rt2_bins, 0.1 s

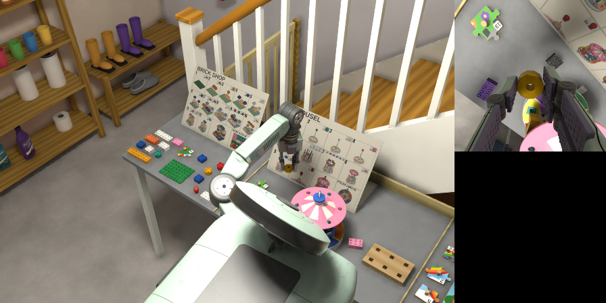R 699 268 188, 0 1 -100, 63 -78 0, 32. Base. Camera -452 -335 1448, 59 45 -67, 56 -82 -6

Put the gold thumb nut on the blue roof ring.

0 123 119 137 129 129 142 208 128 128 128
